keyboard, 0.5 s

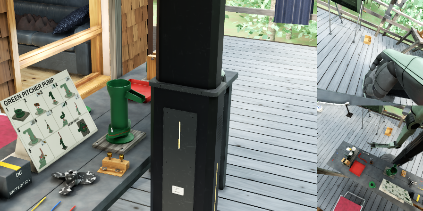R 260 849 2262, -7 96 28, 76 23 -60, 15, tips 23 32 129, 23 80 131, 8 52 90, -13 48 80. Base. Camera 1761, 0 38 92, 100 -1 0

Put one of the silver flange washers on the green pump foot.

B -142 0 0.0
